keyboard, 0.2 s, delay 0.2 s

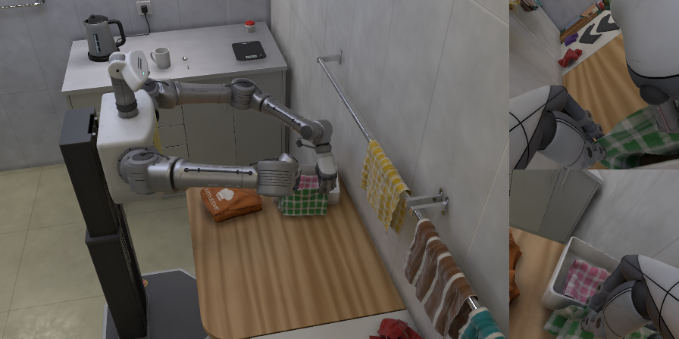R 94 1294 1453, 0 100 -1, 30 1 95, 0, tips 17 38 135, 26 52 135, 3 53 135, -12 51 131. L 227 1293 1450, 0 100 0, -24 0 97, 0, tips 17 -41 134, 26 -56 136, 7 -56 135, -12 -51 131. Base. Camera 1400, -2 63 77, 100 3 0

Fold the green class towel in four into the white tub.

R> d2 f1 w13 L> d2 f2 w13
